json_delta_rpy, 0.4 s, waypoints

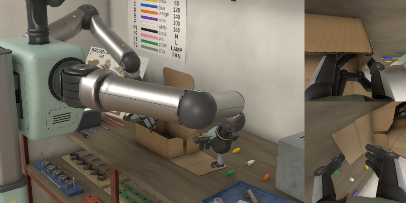R 531 -265 913, 21 61 -76, 24 72 65, 53, tips 0 -36 145, 23 34 147, 0 34 147, -23 35 146. L 549 112 899, 43 9 -90, -1 100 10, 5, tips 0 17 148, 23 -6 142, 0 -6 147, -23 25 83. Base. Camera -546 -1417 1591, 56 77 -30, 81 -59 -1

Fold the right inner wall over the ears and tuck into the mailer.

{"right": {"position": {"x": -0.5, "y": -7.3, "z": -19.7}, "rotation": {"roll": 3.9, "pitch": -1.0, "yaw": -0.1}, "thumb": {"thumb_x": 0.0, "thumb_y": 0.8, "thumb_z": 0.3}, "index": {"index_x": 0.0, "index_y": 0.3, "index_z": 0.0}, "middle": {"middle_x": 0.0, "middle_y": 0.8, "middle_z": -0.1}, "ring": {"ring_x": 0.0, "ring_y": 0.3, "ring_z": 0.0}}, "left": {"position": {"x": -0.8, "y": 0.1, "z": -6.5}, "rotation": {"roll": -2.2, "pitch": 0.6, "yaw": -0.4}, "grip": 0.00, "thumb": {"thumb_x": 0.0, "thumb_y": -13.6, "thumb_z": -4.5}, "index": {"index_x": 0.0, "index_y": 2.6, "index_z": -1.1}, "middle": {"middle_x": 0.0, "middle_y": 6.3, "middle_z": -2.6}, "ring": {"ring_x": 0.0, "ring_y": -2.3, "ring_z": 10.2}}, "base": {"forward": 0.0, "left": 0.1, "turn_left": 0.0}}
